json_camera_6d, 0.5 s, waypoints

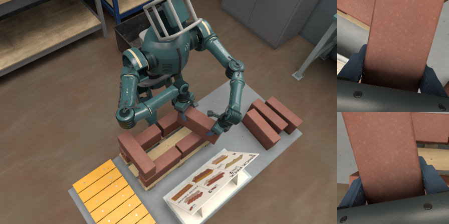R 106 11 1424, 22 65 73, -57 69 -44, 67. L 231 89 1384, -30 32 90, 57 -69 44, 67. Base. Camera 1536, 4 -50 -86
{"right": {"position": [0.106, 0.011, 1.424], "rotation": [0.789, 0.320, -0.524, -0.573, 0.692, -0.440], "gripper": 0.067}, "left": {"position": [0.231, 0.089, 1.384], "rotation": [-0.763, -0.646, -0.027, 0.572, -0.693, 0.440], "gripper": 0.067}, "base": [0.000, 0.000, 0.000]}

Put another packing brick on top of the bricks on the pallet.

{"right": {"position": [0.104, 0.008, 1.420], "rotation": [0.786, 0.327, -0.524, -0.579, 0.687, -0.440], "gripper": 0.057}, "left": {"position": [0.231, 0.083, 1.377], "rotation": [-0.757, -0.652, -0.027, 0.577, -0.688, 0.440], "gripper": 0.057}, "base": [-0.006, -0.075, -0.157]}
